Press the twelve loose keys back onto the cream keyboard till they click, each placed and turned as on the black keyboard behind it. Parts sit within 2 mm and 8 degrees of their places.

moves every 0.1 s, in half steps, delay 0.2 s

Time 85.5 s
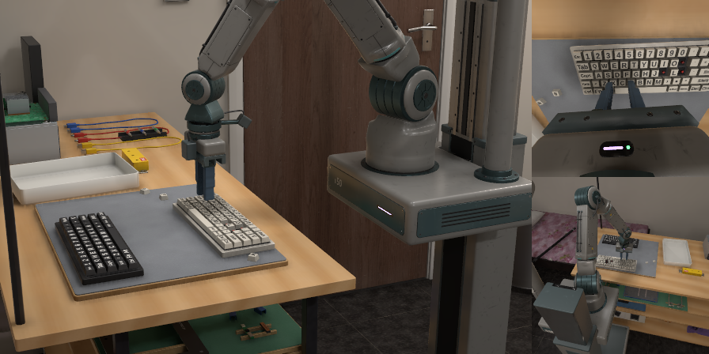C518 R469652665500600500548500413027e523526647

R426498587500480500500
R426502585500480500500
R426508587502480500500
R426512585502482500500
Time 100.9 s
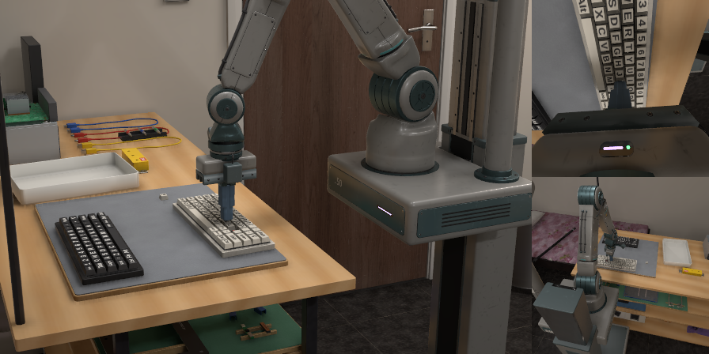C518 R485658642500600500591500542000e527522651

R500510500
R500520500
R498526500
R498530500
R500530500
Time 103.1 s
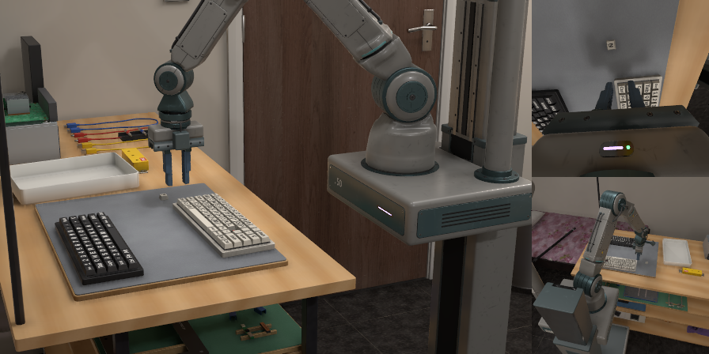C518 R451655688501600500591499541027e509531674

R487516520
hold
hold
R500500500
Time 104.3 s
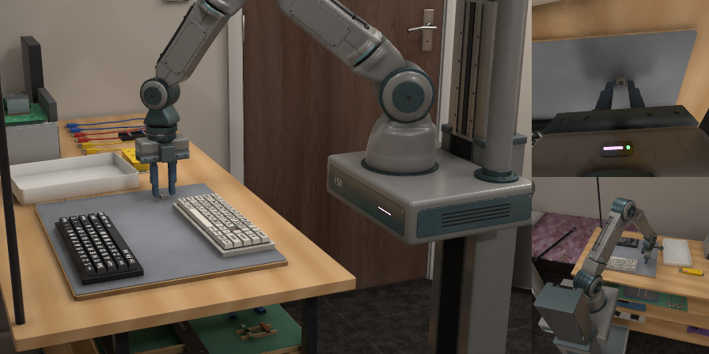C518 R447664694500600500591500541027e501539678

hold
hold
hold
R500492500
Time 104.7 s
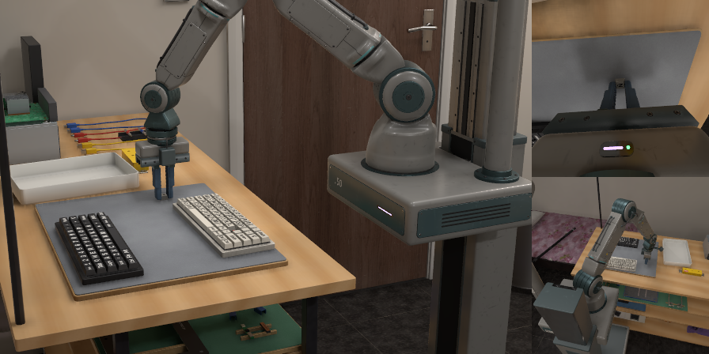C518 R447665694500600500591500542015e501539678

R500476500
R503460494500508500500
R510448485500522500500
R518452472500540500500
R528470459500560500500e527474449
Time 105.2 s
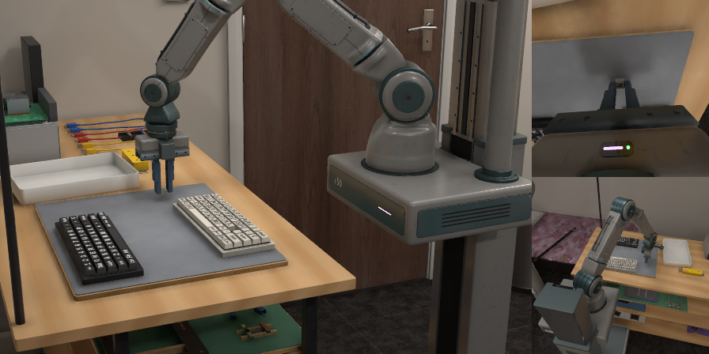C518 R448658692500600500594500535015e506534676

R533484448500574500500e525480439
R536488442500582500500e529482437
R538488443498586500500e530484440
R540490443498588500500
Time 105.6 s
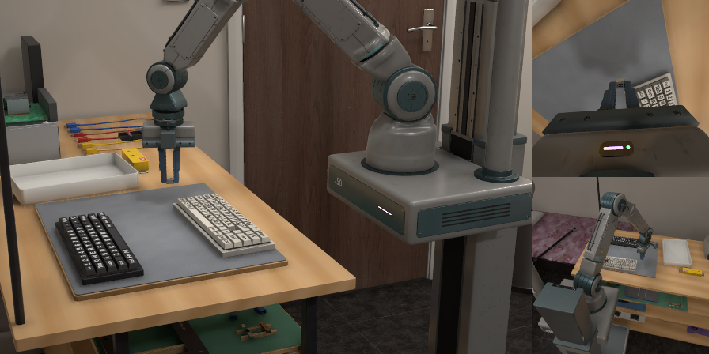C518 R455653682500600501598500483015e512529664

R540494441500590500500
R538496441500590500500
R538496441498588500500
R538498441498588500500
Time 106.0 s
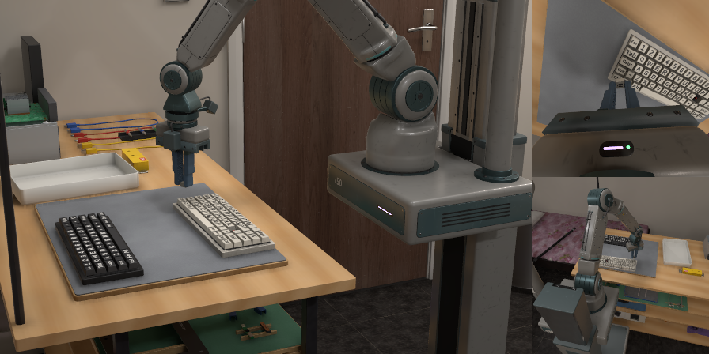C518 R463651671500600500572500431015e520527652

R540502441500588500500e539502437
R540504441500588500500e539506435
R538506441500588500500e539506439
R538506441498588500500e540508441
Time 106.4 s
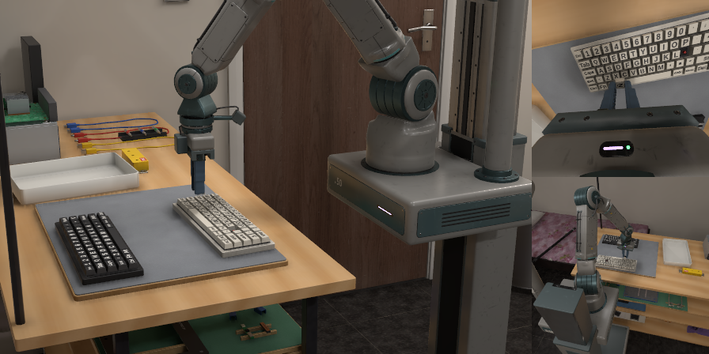C518 R472651658500600500514500401015e528527639

R540508441498588500500
R540510441500588500500
R538514445500586500500
R533514448498578500500
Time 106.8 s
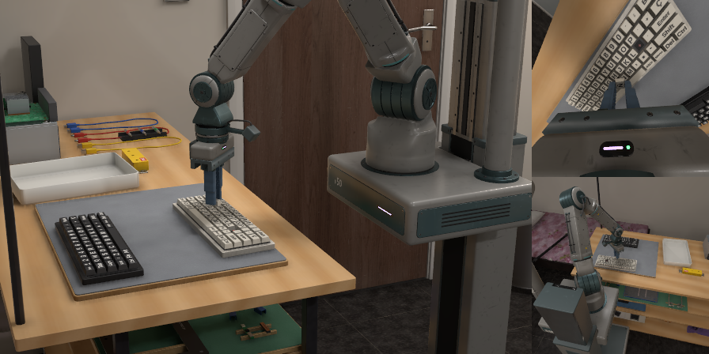C518 R481652646500600500450500414015e538529626

R528514459498562500500
R520514470500544500500
R510512483500526500500e513514476
R505506493500512500500
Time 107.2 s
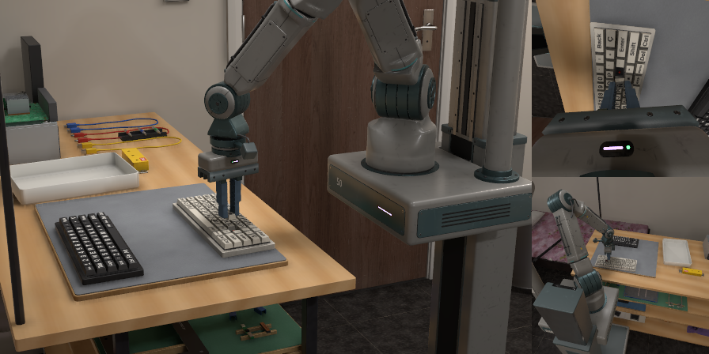C518 R488656635500600500411500454015e545532618

R502502500
hold
hold
R497504504
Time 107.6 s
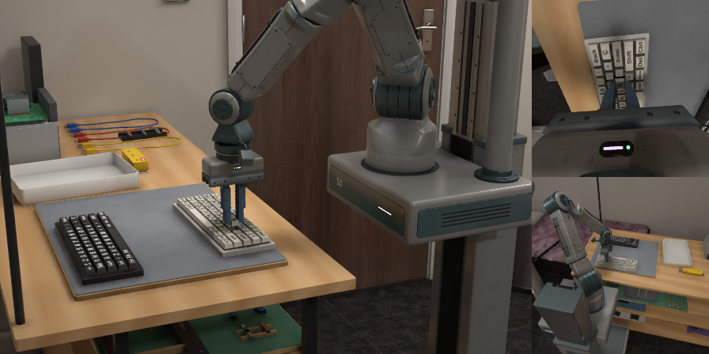C518 R489657635500600500409500459015e546534616

R497510506500498500500
R499514504
R500512502
R500510502
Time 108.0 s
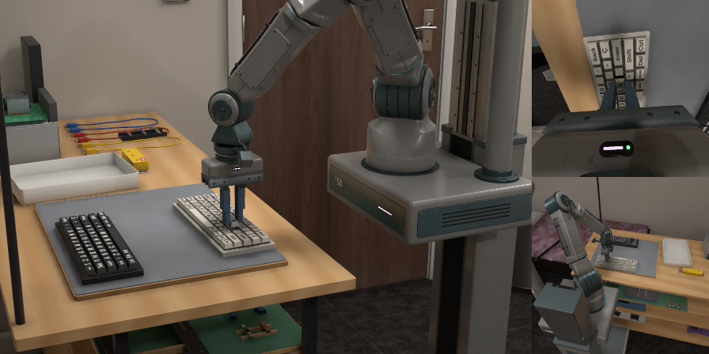C518 R488659635501600500409501458015e544535616

R500506500500500502510
R500504500500500502507
R502502500500500500500
hold
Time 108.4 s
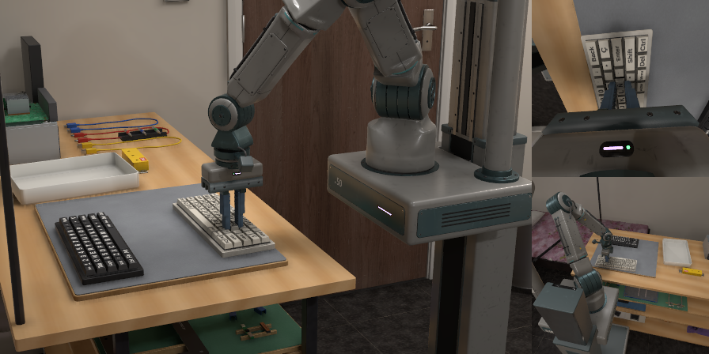C518 R488660635500600500409500458025e543535616

R500500500
R501494496
R503488494
R503490494
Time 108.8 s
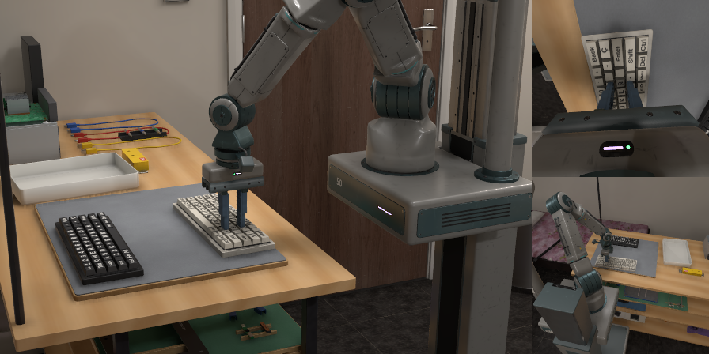C518 R488659635500600500409500458022e544535616

R500496498
hold
hold
R500500502500500500477
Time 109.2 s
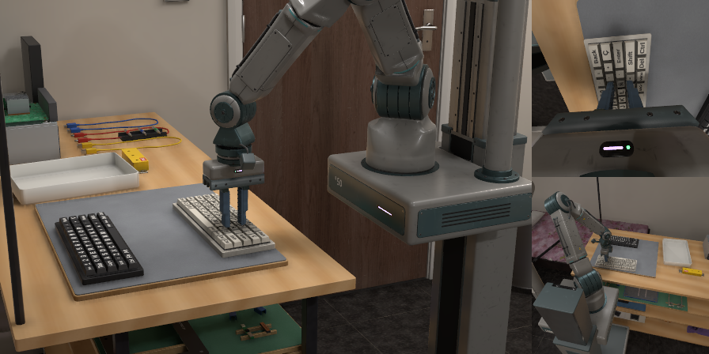C518 R489658634500600500409500458022e545534616

hold
R500500500
hold
hold
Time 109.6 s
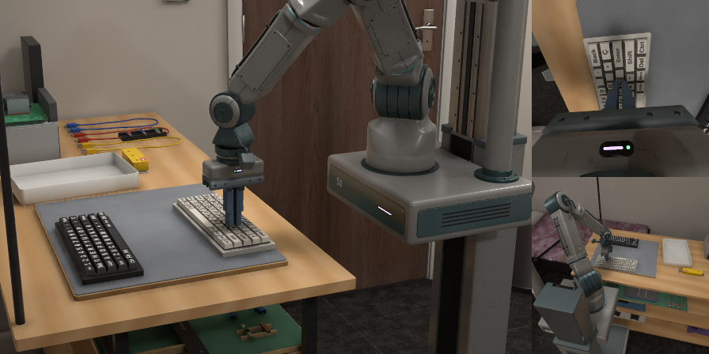C518 R489658635500600500409500458000e545534616

R500508500
R500520500
R500526500
R500528500
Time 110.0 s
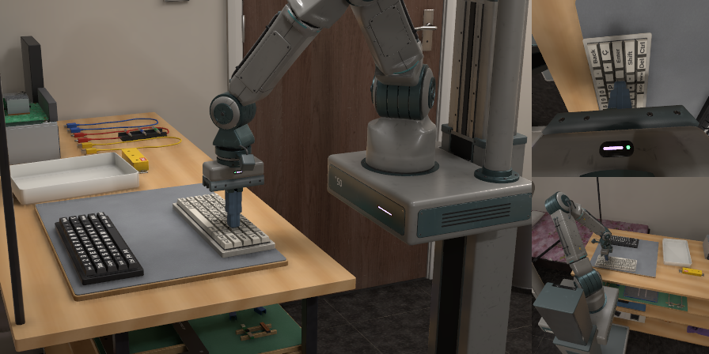C518 R489660635500600500409500458000e544535616

R500530500
hold
hold
R500502500
R498476500502502498540
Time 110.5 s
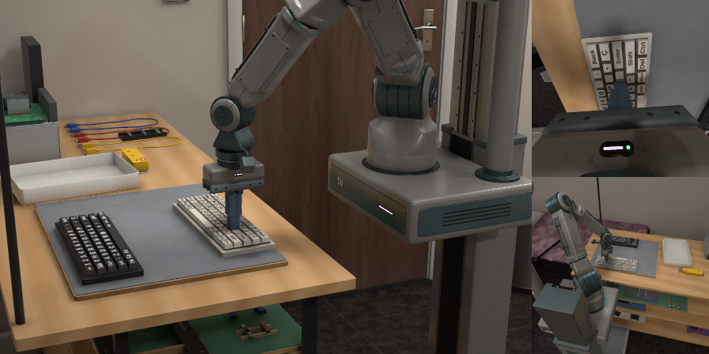C518 R489660635499600499409499458000e543535616

R492456497500510500540
R485448494500520500540e527490496
R469444488500532500540e524500485
R458440480500544500540
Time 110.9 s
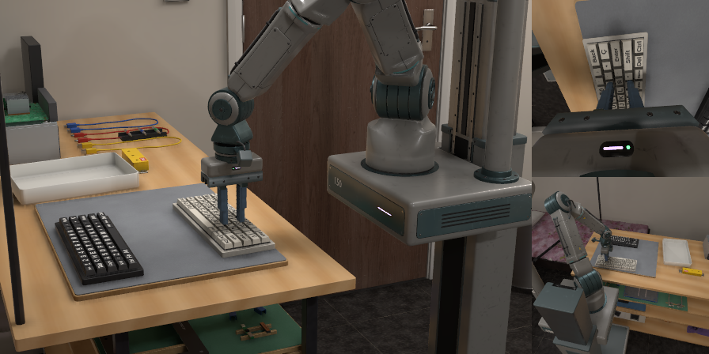C518 R488654634500600500407500463048e547533617

R456442480500548500533
R458452484500546500500
R467470487500534500500
R479486491500522500500
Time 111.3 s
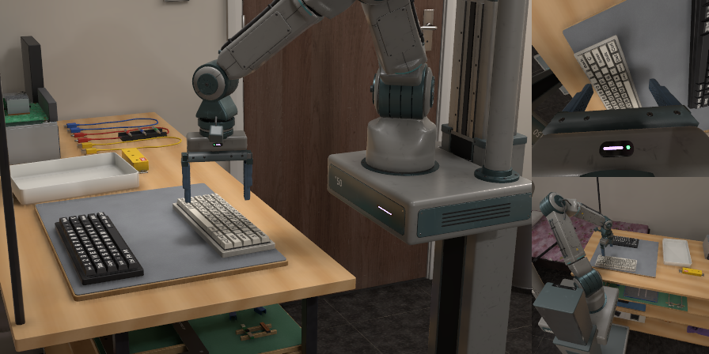C518 R479641630500600500400500494110e550535613

R490496497500512502500
R496500499
R500500500500500500500
hold
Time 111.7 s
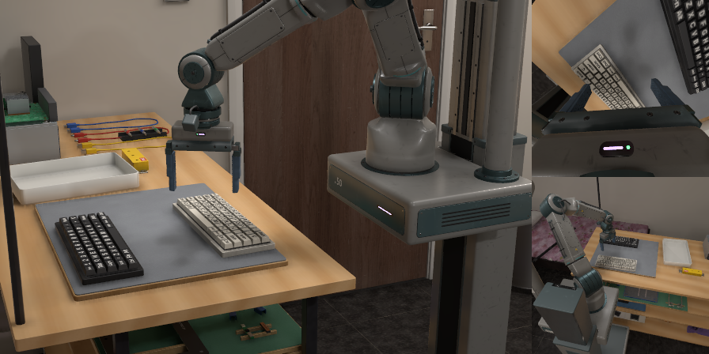C518 R475639628500600500400500509110e550536612

hold
hold
hold
hold
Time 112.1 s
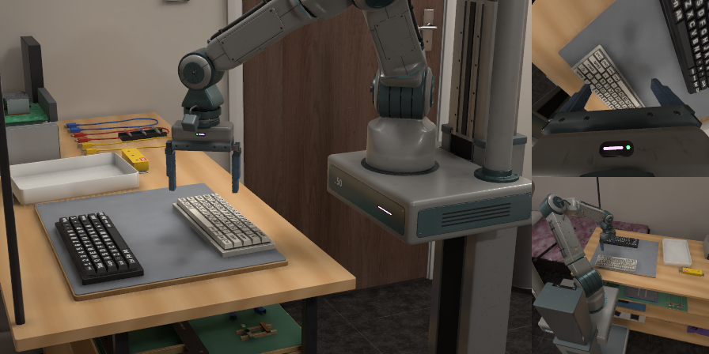C518 R475638628500600500400500509110e550536612

hold
hold
hold
hold
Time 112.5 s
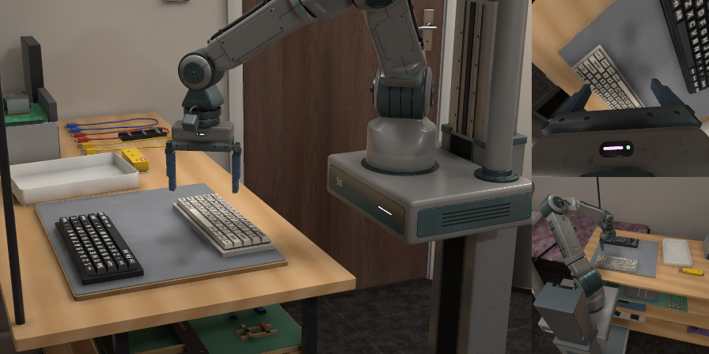C518 R475639628500600500400500509110e550536612

hold
hold
hold
hold
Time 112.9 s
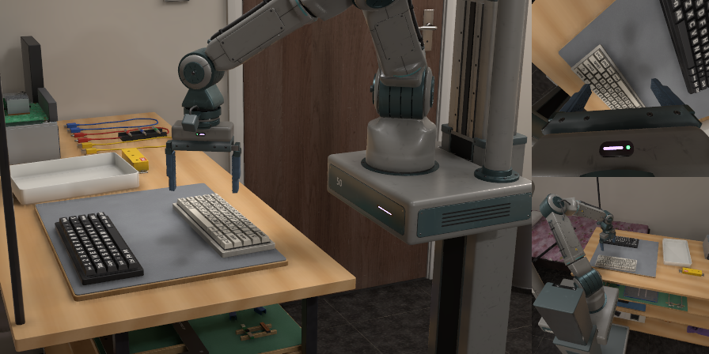C518 R475639628500600500400500509110e550536612

done
